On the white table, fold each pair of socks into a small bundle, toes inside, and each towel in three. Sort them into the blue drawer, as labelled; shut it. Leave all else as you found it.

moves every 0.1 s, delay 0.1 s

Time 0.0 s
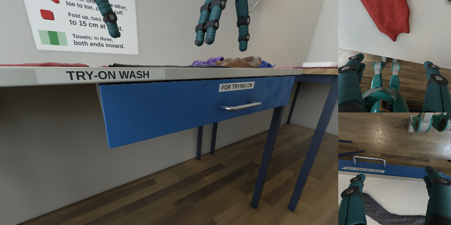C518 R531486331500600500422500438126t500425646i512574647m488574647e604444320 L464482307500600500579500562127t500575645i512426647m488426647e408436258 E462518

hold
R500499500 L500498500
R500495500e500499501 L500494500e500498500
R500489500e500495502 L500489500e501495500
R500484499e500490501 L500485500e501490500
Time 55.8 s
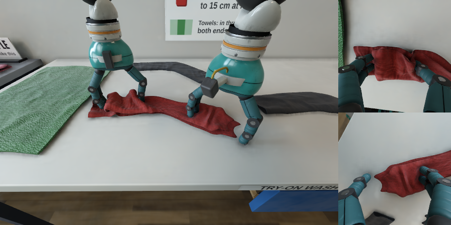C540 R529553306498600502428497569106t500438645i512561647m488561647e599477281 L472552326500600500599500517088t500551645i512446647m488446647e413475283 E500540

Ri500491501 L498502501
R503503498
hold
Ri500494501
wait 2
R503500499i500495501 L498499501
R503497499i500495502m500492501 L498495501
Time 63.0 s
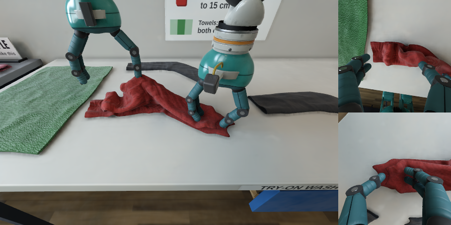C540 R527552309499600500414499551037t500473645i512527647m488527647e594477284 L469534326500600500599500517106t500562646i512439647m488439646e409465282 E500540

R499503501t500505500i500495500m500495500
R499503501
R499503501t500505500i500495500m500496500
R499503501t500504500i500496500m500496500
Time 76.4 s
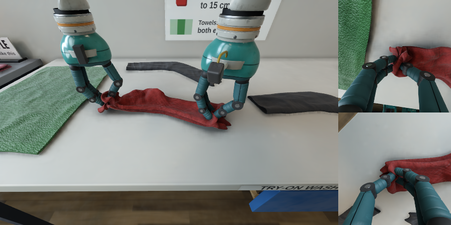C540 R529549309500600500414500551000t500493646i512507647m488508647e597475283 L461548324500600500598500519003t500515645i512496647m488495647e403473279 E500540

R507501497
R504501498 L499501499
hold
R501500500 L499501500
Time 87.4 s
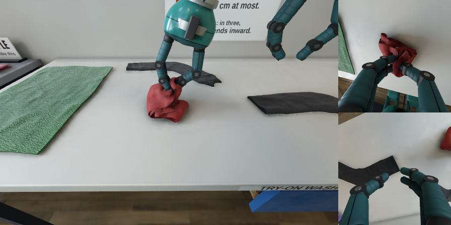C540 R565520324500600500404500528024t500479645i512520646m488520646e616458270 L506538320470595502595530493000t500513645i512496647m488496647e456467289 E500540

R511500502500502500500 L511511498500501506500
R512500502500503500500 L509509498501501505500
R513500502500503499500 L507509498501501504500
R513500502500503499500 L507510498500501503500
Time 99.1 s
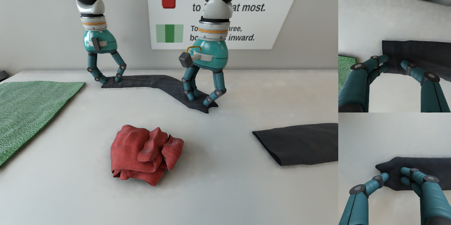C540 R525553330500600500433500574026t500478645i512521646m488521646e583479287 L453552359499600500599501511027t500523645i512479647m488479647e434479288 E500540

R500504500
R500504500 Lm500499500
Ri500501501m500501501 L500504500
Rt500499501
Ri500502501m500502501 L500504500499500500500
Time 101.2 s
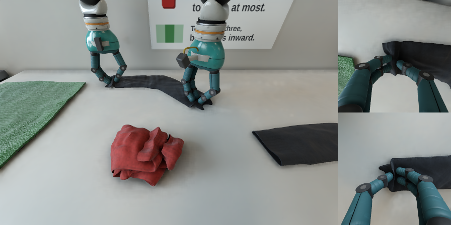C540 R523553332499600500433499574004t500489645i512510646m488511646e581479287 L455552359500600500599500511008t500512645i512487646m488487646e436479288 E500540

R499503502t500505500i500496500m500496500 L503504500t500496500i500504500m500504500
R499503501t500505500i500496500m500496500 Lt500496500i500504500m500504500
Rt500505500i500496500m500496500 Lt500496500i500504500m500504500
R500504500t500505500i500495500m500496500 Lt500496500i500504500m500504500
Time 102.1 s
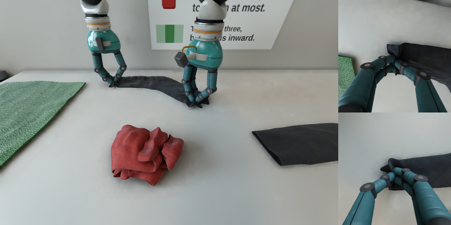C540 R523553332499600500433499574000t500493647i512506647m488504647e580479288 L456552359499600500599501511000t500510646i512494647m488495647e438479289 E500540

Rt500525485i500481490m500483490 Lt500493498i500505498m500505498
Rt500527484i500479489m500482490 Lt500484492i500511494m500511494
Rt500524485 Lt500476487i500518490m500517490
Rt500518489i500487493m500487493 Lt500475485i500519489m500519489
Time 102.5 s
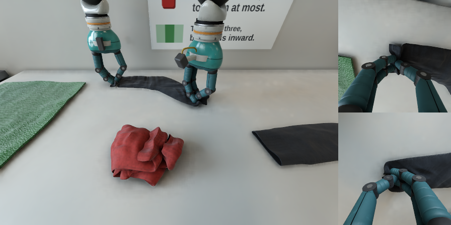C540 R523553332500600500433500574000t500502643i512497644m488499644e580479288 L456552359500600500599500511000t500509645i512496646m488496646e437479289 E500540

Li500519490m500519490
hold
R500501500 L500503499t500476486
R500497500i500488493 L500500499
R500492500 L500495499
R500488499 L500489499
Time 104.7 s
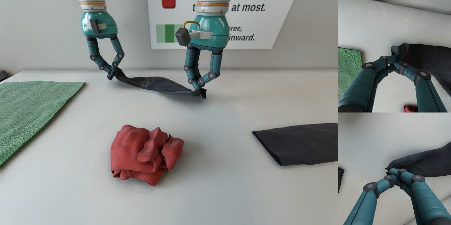C540 R523543331500600500433500574000t500502643i512497644m488499644e582474288 L456542358499600500599501511000t500508645i512496646m488496646e431473288 E500540

R500500499
R500497498 L500498499
R500494497 L500494498
R500491497 L499492497
R501490497 L499491496
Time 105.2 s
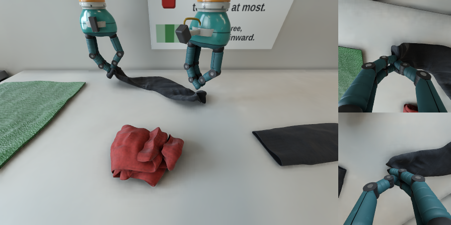C540 R523540330500600500433500574000t500502643i512497644m488499644e583473288 L456540357499600500599501511000t500508645i512496646m488496646e429472288 E500540

R500489496 L500490495
R500488495 L501488495
R500486494t500493503i500507503m500505503 L500487495
R500485494 L500487495
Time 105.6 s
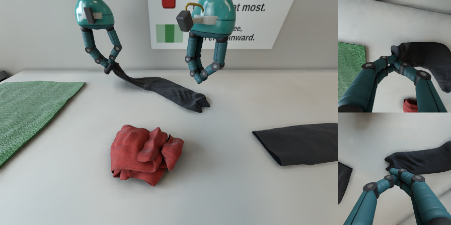C540 R523535328499600500433499574000t500501643i512498644m488500645e585470287 L456535355499600500599501511000t500508645i512496646m488496646e425469288 E500540

R500485494m500504502 L499487494
R500485495 L500487494
R500485495t500494502i500506502m500503501 L500487495
R500487495e502489500 L500487495
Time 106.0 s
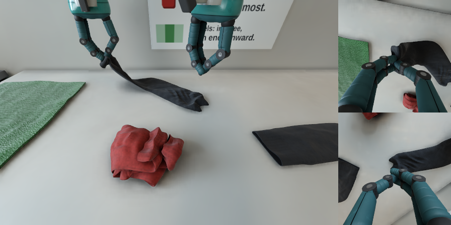C540 R523528326499600500433499574000t500500644i512499645m488502646e586467287 L456529353499600500599501511000t500508645i512496646m488496646e421466287 E500540

R501489495t500494501i500507502m500504501 L500489496
R500490496 L500491496
R500491497m500503501 L500492497
R500492498t500496501i500506502 L500493498
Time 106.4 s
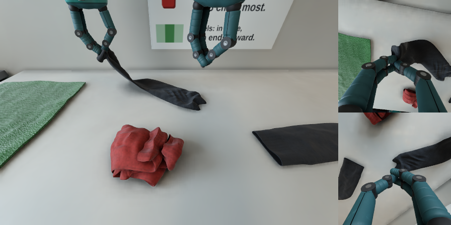C540 R523523324499600500433500574000t500499643i512499644m488502645e587463287 L456525351499600499599501511000t500508645i512496646m488496646e419463286 E500540

L500496498
R500499499t500495501
Ri500507503
Rm500504502
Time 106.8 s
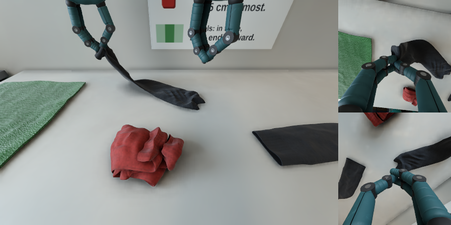C540 R523522323499600500433500574000t500499642i512498643m488502645e588463287 L456524351499600499599501511000t500508645i512496646m488496646e418463286 E500540

Rt500494501i500508503
hold
Ri500509503m500505502
Rt500494502
R500500500t500494502i500510504 L500499500
R500499500m500505502
Rt500494502m500505502
Rm500505502
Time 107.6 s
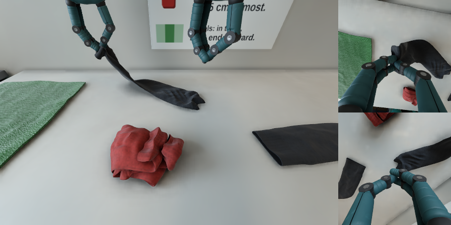C540 R523522324499600500433500574000t500498641i512498643m488503645e588462287 L456523351499600499599501511000t500508645i512496646m488496646e418462286 E500540

L500500501
hold
R499502502500499499500t500492503i500512505m500503501
R496506504500497499500t500482504i500522506m500511501
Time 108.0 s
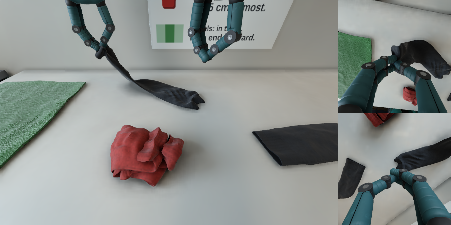C540 R523522324499600500433500574000t500498641i512498643m488507647e587463287 L456523351499600499599501511000t500508645i512496646m488496646e418462286 E500540

R494509506500496500500t500472504i500533506m500521501
R494511507500496500500t500470503i500529504m500522500
R493512507500495500500i500520500m500515499
R493514507500494500500t500492500i500509499
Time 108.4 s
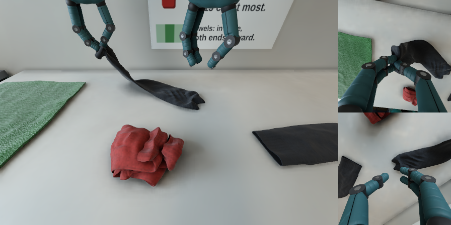C540 R520526326500600500428500570038t500471645i512526648m488526648e583465288 L456523351499600499599501511000t500508645i512496646m488496646e418462286 E500540

R493515508501494500500t500499500i500504499m500502499
R493517508501494500500
R492518507500493500500t500502501i500499500m500499500
R493519507500493500500i500498500
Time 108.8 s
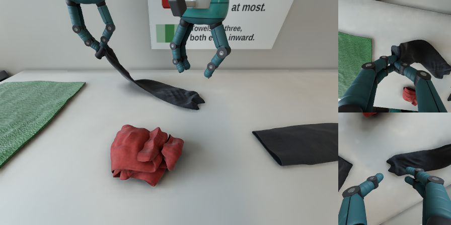C540 R517533330500600500422500563047t500467644i512532647m488530647e578469289 L456523351499600499599501511000t500508645i512496646m488496646e418462286 E500540

R495520506500493500500t500502501
R496520505500493500500
R496519504501495500500i500499499
R497518503t500501500
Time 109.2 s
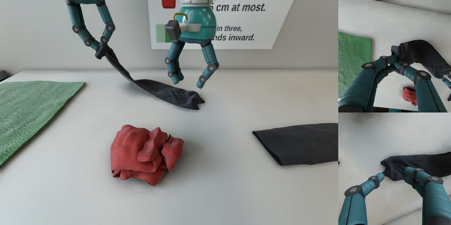C540 R515541332501600500416500554044t500469645i512530647m488529647e574474289 L456523351499600499599501511000t500508645i512496646m488496646e418462286 E500540

R498517502500500500500
R498515501t500501500i500499500m500499500
R499513501
R500512501
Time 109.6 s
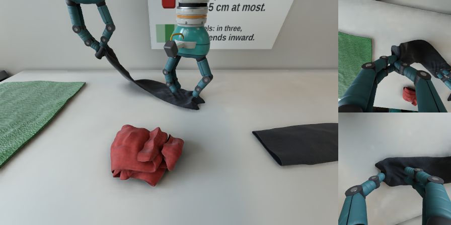C540 R514549333501600500416501554042t500470645i512529647m488529647e572478289 L456523351499600499599501511000t500508645i512496646m488496646e418462286 E500540

R499509501
R499504500
hold
hold
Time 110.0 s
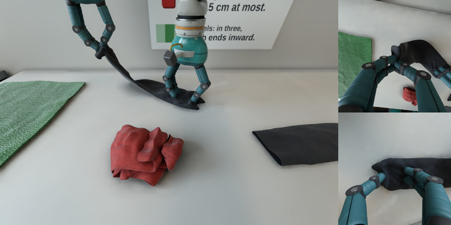C540 R514552333501600500416500554041t500470645i512529647m488528647e572479289 L456523351499600499599501511000t500508645i512496646m488496646e418462286 E500540

hold
R500501500
R500502500
R500503500
R500503500
R500503500
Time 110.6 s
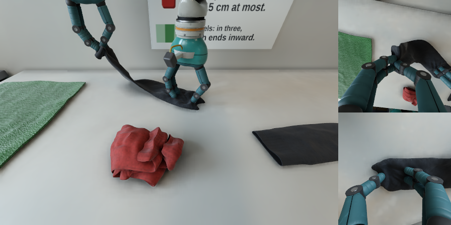C540 R514552333501600500416500554041t500470645i512529647m488528647e572480289 L456523351499600499599501511000t500508645i512496646m488496646e418462286 E500540

R500503500
R500504500
hold
Rm500501500
hold
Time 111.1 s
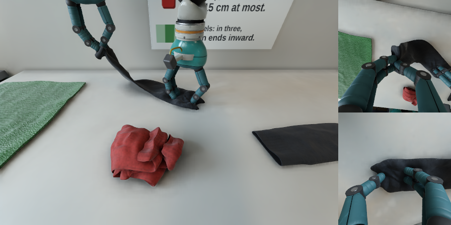C540 R514553333500600501416500554041t500470645i512528646m488528646e572480289 L456523351499600499599501511000t500508645i512496646m488496646e419463286 E500540

Ri500501500m500502500
hold
Ri500502501
Rm500502501
Rt500504500i500497501m500498501
R500503500t500505500i500496501m500496501
R499503501t500505500i500495500m500496500 L500500500
R499503501t500505500i500495500m500495500
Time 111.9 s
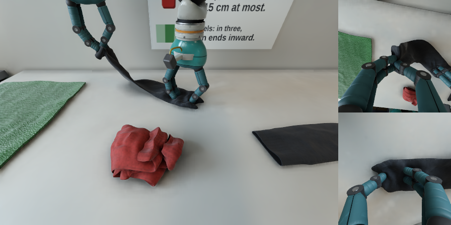C540 R513553334500600501416500554033t500475645i512525647m488525646e571480289 L456523351499600499599501511000t500508645i512496646m488496646e418463286 E500540

R499502501t500505500i500495500m500495500
R499502501t500505500i500495500
R499503501t500505500i500495500m500495500
R499503501t500505500i500496500m500495500
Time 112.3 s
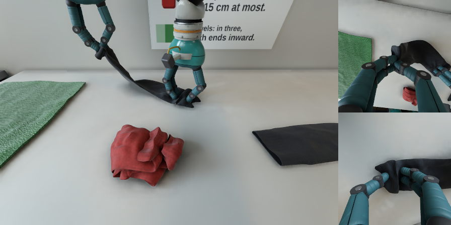C540 R513553334500600501416500554022t500481645i512519646m488520646e570480289 L456523351499600499599501511000t500508645i512496646m488496646e418463286 E500540

R498502501t500505500i500496500
R498502501t500505500i500496500m500496500
R498503501t500505500i500496500m500496500
R498503501t500504500i500496500m500496500
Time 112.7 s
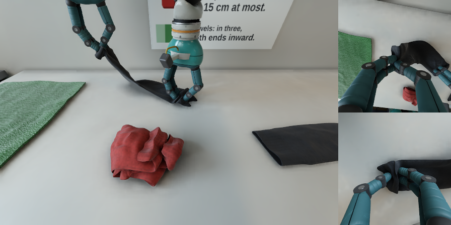C540 R512553335501600501416500554012t500486645i512515646m488515646e569480289 L456523351499600499599501511000t500508645i512496646m488496646e418463286 E500540

R498502501t500504501i500496501m500496501
R499502501t500504501m500496501
R499503501t500505500i500496500m500496500
Rt500506500i500495500m500495500
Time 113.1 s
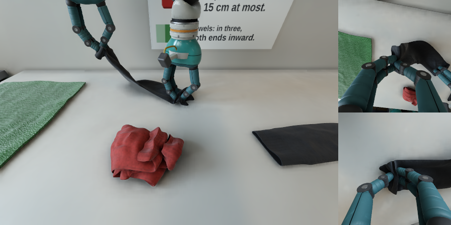C540 R511553335501600501416500554003t500491646i512511646m488511647e567480289 L456523351499600499599501511000t500508645i512496646m488496646e418463286 E500540

R500503500t500506500i500495500m500495500
Rt500501500i500495500m500495500
R500503500i500494499m500494499
Ri500493499m500493499
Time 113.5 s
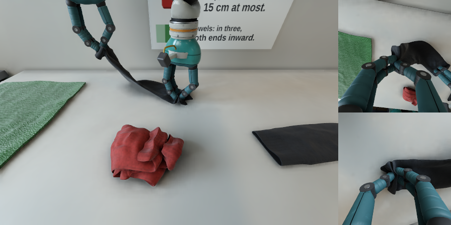C540 R511553335501600501416500554001t500491647i512508647m488509647e567480289 L456523351499600499599501511000t500508645i512496646m488496646e418463286 E500540

Ri500493499m500493499
Ri500493499m500498499
Rt500507497i500495498m500495498
Rt500517492i500489494m500488494
Rt500525487i500483491m500481491
Rt500527484i500480489m500479489
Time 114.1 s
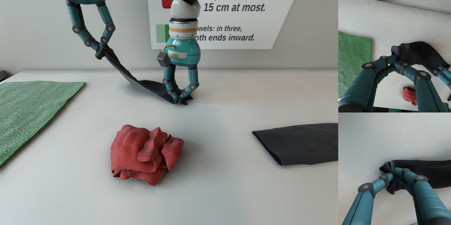C540 R511553335501600501416500554000t500491646i512506647m488507647e567480289 L456523351499600499599501511000t500508645i512496646m488496646e418463286 E500540

hold
Rt500526485
hold
R501499500
R501494499
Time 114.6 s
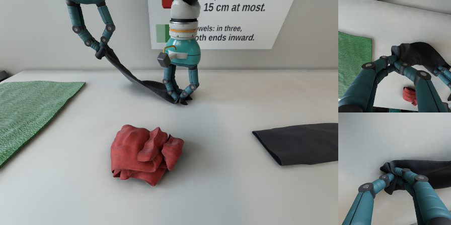C540 R511553335501600501416500554000t500491646i512505647m488506647e567480289 L456523351499600499599501511000t500508645i512496646m488496646e418462286 E500540

R501487499
R501482499
R501481498500502500500
R503479496499505500500
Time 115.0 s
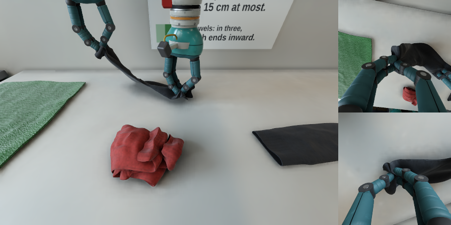C540 R511546335501600501416500555000t500491646i512505647m488506647e569477290 L456523351499600499599501511000t500508645i512496646m488496646e418462286 E500540

R504477495499506500500
R506475495500506500500
R507476494500506500500
R509477493500506500500
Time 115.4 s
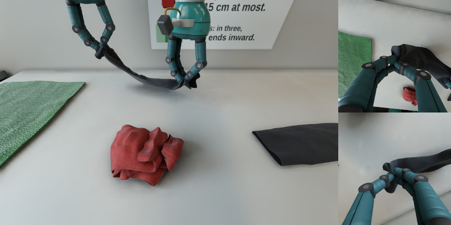C540 R514535332501600500422500562000t500491646i512505647m488506647e574472290 L456523351499600499599501511000t500508645i512496646m488496646e418462286 E500540

R509479492499506500500
R509481492499506500500e513487498
R509484493500505500500
R508486494500504500500
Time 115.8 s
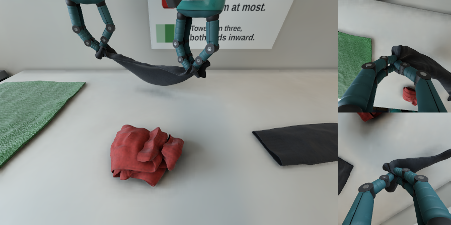C540 R518527329500600500427500569000t500491646i512505647m488506647e580466289 L456523351499600499599501511000t500508645i512496646m488496646e418462286 E500540

R506490495
R503495498499501500500
hold
hold
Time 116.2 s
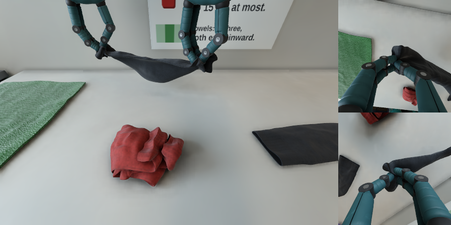C540 R519524328500600499429500570000t500491646i512505647m488506647e582465289 L456523351499600499599501511000t500508645i512496646m488496646e418462286 E500540

R500501500
hold
B499498500
B498494500
B496490500
